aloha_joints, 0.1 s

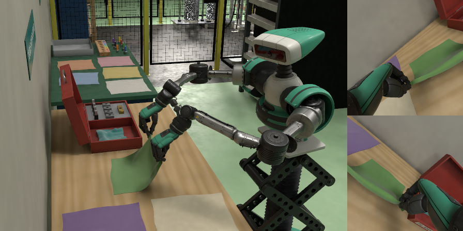R joints 93 36 -81 92 -126 75 -121, 621 -105 144, 1 -1 -100, 100 -2 1, 0, tips 15 36 126, 23 48 125, 6 48 125, -10 43 56, -22 42 51. L joints 87 38 -73 91 52 -76 52, 625 125 140, 0 0 -100, -100 2 0, 0, tips 21 -44 124, 21 -56 127, 5 -35 117, -10 -43 56, -22 -42 51. Torso joints 229. Base. Camera 978 1469 951, -26 -87 -41, -96 28 2
[1.511, 0.662, -1.278, 1.596, 0.915, -1.320, 0.902, 0.00, 0.021, -0.044, 0.124, 0.021, -0.056, 0.127, 0.005, -0.035, 0.117, -0.010, -0.043, 0.056, -0.022, -0.042, 0.051, 1.619, 0.626, -1.416, 1.604, -2.206, 1.317, -2.112, 0.00, 0.015, 0.036, 0.126, 0.023, 0.048, 0.125, 0.006, 0.048, 0.125, -0.010, 0.043, 0.056, -0.022, 0.042, 0.051, 0.229, 0.000, 0.000, 0.000]

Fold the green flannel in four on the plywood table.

[1.527, 0.702, -1.254, 1.694, 0.941, -1.388, 0.932, 0.00, 0.020, -0.072, 0.109, 0.019, -0.034, 0.118, 0.004, -0.034, 0.117, -0.010, -0.043, 0.056, -0.021, -0.041, 0.052, 1.645, 0.669, -1.397, 1.702, -2.177, 1.380, -2.085, 0.01, 0.019, 0.072, 0.109, 0.019, 0.033, 0.118, 0.005, 0.034, 0.116, -0.011, 0.043, 0.056, -0.021, 0.042, 0.051, 0.229, 0.000, 0.000, 0.000]
